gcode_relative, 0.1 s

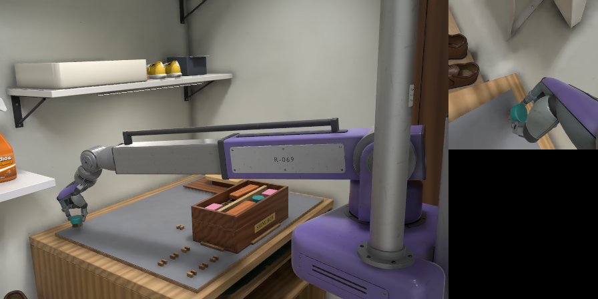R 884 346 56, 12 -17 -98, 82 57 0, 13, tips 15 23 122, 15 68 123, 7 33 80, -8 30 72, -16 31 63. Base. Camera -354 779 535, 74 -63 -22, -65 -76 -3

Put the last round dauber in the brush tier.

G91 G1 X-11.4 Y-12.2 Z12.0 A0.0 B0.0 C-3.5 S0.0
M100 (middle) 0.0 -0.6 -1.2
M100 (ring) 0.1 -0.4 -1.0
M100 (little) -0.6 -0.2 -1.2
